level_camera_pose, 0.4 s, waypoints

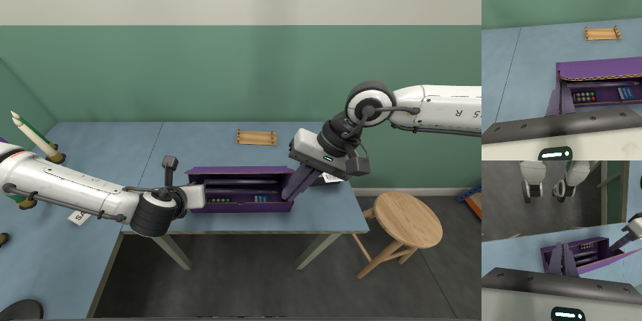R 119 422 244, -32 94 -9, -92 -29 25, 4. L -148 502 317, -1 74 68, 100 -5 7, 2. Base. Head 0 50. Camera 1362, 0 77 64, 100 0 0
R530605311468594491408471525004 L463625329499574568600495507002 B500500500 E500500

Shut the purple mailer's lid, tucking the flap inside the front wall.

R515600311450572452414468540000 L463625329500574568600494507000 E501500
